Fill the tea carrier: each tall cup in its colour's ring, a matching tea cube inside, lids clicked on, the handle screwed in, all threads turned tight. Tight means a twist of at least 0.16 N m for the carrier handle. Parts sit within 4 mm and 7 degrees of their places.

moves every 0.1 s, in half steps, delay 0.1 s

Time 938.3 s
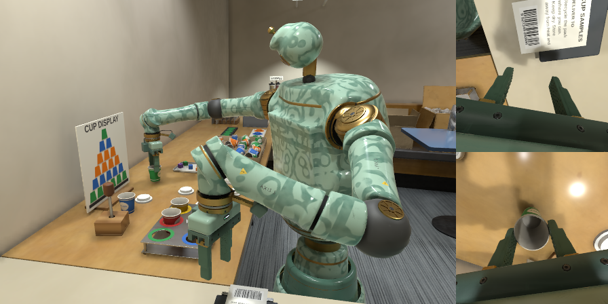C516 R421615582500600500553500415049e488554609 L495601389500600500448500415057e562566368

R514416448
R520430423501500498500
R525454404
R525476396
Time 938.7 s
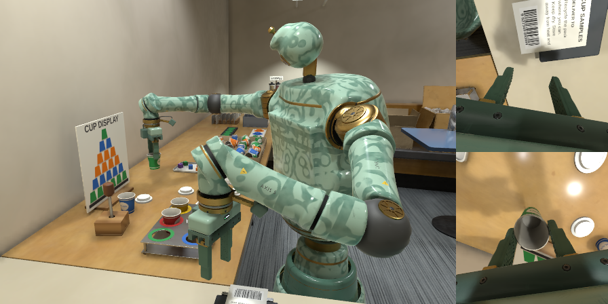C516 R423599572500600500553500415048e486548608 L495601389500600500448500415057e562566368

R529492392
R529498392
R529500389
R527498390
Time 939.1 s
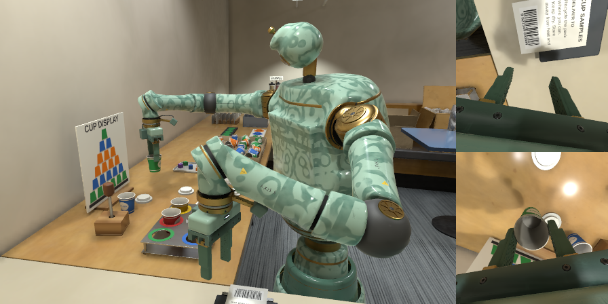C516 R429596550500600501553500415048e480547600 L495601389500600500448500415057e562566368

R529498392
R529500392
R530500390
R529500392
